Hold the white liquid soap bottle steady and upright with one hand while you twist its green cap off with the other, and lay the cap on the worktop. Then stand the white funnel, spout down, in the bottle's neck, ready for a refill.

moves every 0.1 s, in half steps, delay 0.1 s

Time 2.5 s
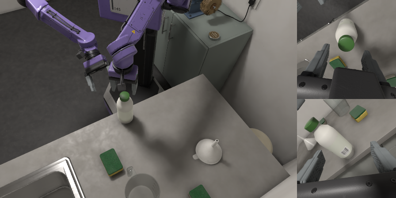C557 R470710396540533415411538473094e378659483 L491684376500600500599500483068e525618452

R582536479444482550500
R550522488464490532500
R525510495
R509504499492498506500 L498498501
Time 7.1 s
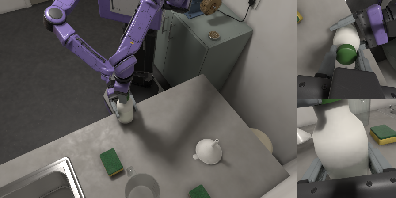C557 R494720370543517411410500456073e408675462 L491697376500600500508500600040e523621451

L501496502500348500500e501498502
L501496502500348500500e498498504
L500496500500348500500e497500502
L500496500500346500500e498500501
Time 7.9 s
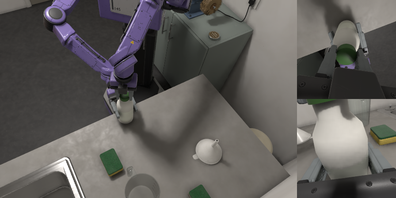C557 R494720370543517411410500456073e408675462 L491697376500600500400500494040e523621451

L500496500500348500500e500500500
L500496500500346500500e500500500
L500496500500346500500e503500501
L499496503500348500500
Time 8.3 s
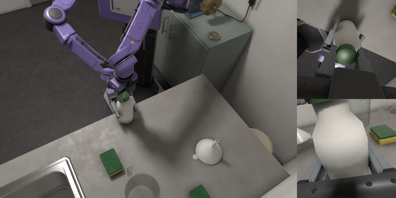C557 R494720370543518411410500456073e408675462 L491696376500600500438500421040e523621451

L501496502500360500500
L501494502500378500500
L500490500500412500500
L500488500500446500500
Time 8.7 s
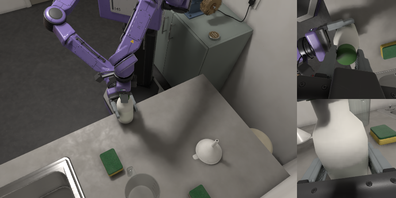C557 R494720370543517411410500457073e408675462 L491696376500600500509500400040e521621452

L500478500500474500500
L500472500
L500472500
L500480500
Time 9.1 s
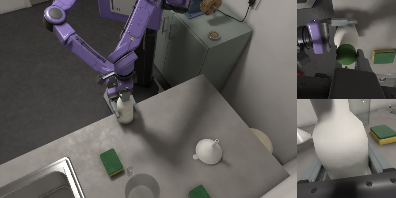C557 R494720370543517411410500457073e408675462 L491692376500600500526500403040e520621453

hold
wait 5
L500502500
hold
hold
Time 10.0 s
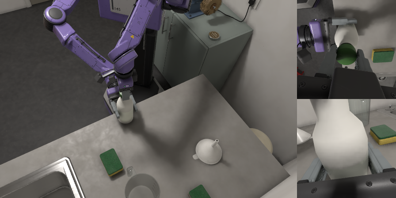C557 R494720370543517411410500457073e408675462 L491691376500600500526500403040e521620453

L507500500500510500500
L516500502500524500500
L534500501500552500500
L549500501500580500500
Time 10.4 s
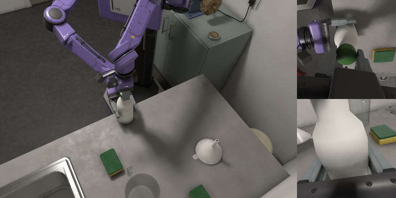C557 R494720370543517411410500457073e408675462 L492691376500600500522500402040e521620453

L566500501500608500500e562472495
L578498501500626500500
L585498501500636500500
L586502502500640500500
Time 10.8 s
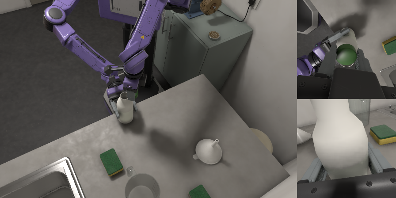C557 R494720370543517411410500456073e408675462 L501691376500600500470500404040e529616453

L586514502499642498500
L583532502501640497500
L578568501501626497500
L566606501502608499500e575530464
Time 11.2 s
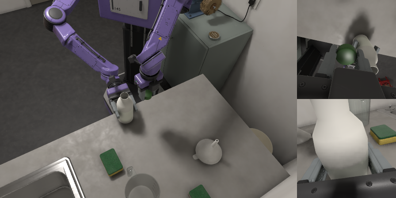C557 R494720370543517411410500456073e408675462 L515693377500600500412500453040e543613452

L549642501500580500500
L531660499500554500500
L514660500
L506648501
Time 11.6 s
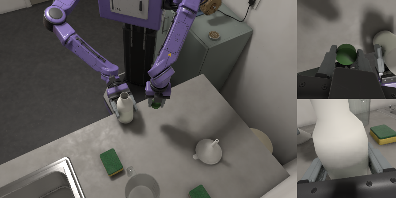C557 R494720370543517411410500457073e408675462 L524712376500600501400500503040e553619445

L501624502
L501600502
L498570501498500501500
L500544500
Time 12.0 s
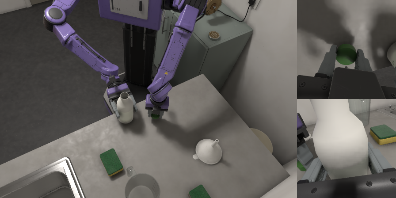C557 R494720370543517411410500457073e408675462 L525734377500600501400500508040e551628438

hold
L500508500498500501526
hold
hold
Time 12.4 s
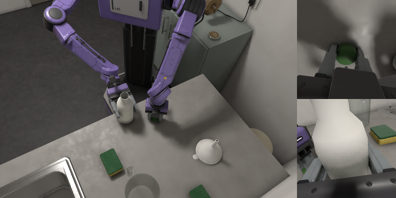C557 R494720370543517411410500456073e408675462 L525739376500600500400500508048e550631436

hold
hold
hold
R500500500500500500521 L500482500
R498500501 L500460500
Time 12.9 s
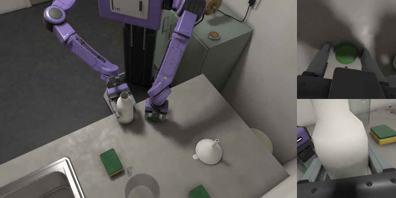C557 R494720370543517411410500456074e408675462 L525740377500600500400500508066e550631436

R495498511 L502422499500498500500
R487494528 L506392498497492502500e527446537
R475488553 L523382492492476510500e546440546
R464480575 L542392484485458520500
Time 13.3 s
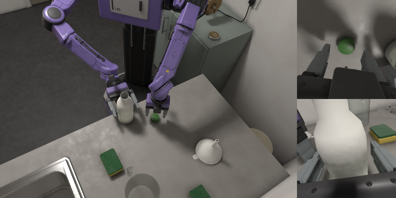C557 R493720372543518411410500457094e407674462 L525727376499600499400499506066e552626440

R463464581 L572422471480430535500
R467446573 L594452461477410552500
R476418550503500498500 L611476454479394565500
R486392529508502494500 L621488450484388576500
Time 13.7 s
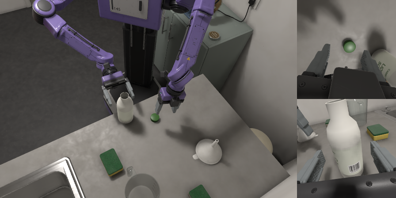C557 R487714384543517411410500457094e397669466 L536715371482597484407478470066e564618448

R495370513523504484500 L625492450492390585500
R497360507538506474482 L625494452498394590500
R496362505554510466500e503354541 L619498454505406593500
R496370508564514462464e529326553 L614502457509416593500
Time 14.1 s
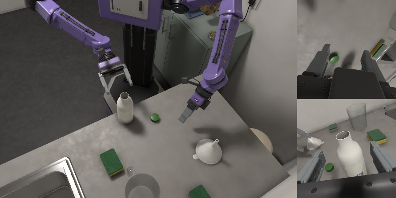C557 R486694386543526413410514460077e392655471 L556713363456581461460443428066e589623455

R496380508567518460500e550320563 L606504460513430590500
R493388507564524462500e552350564 L596506464515440586500
R494394506560526464481e535404549 L591506467515448584500
R493392507561530466500e520450530 L591506467520454588500
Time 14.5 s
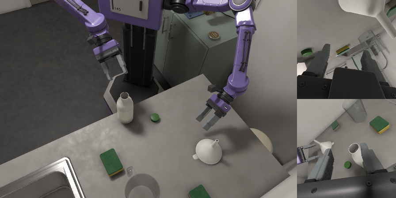C557 R485675387541546421413544480041e398629479 L573714357440558445521445419066e608641461

R494388509568534464500e518474512 L597506466523458595500
R492390513573540465500 L602506465524462597500
R494400516579546466500 L595504470521470589500
R495422518579552471500 L576500477516480571500
